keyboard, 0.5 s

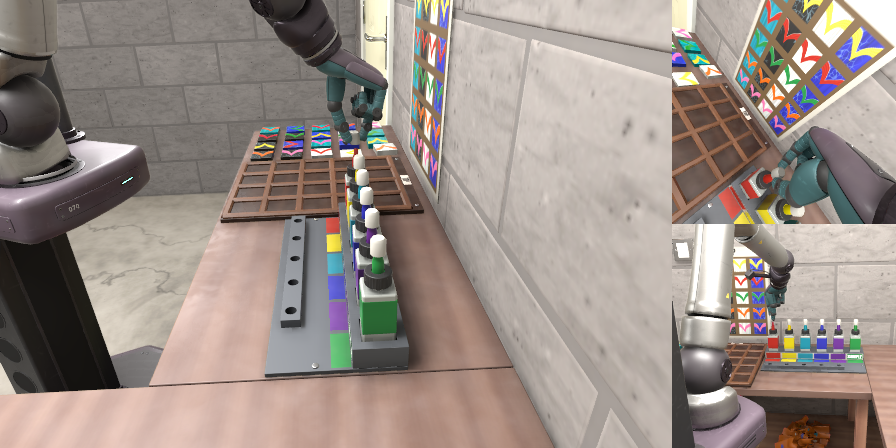R 23 211 693, 0 100 0, 91 0 42, 4, tips 15 32 124, 16 59 126, 6 44 66, -10 41 59, -21 40 53. Base. Camera 370, -2 47 88, 100 4 0

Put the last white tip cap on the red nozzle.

> d1 f9 s3 x4
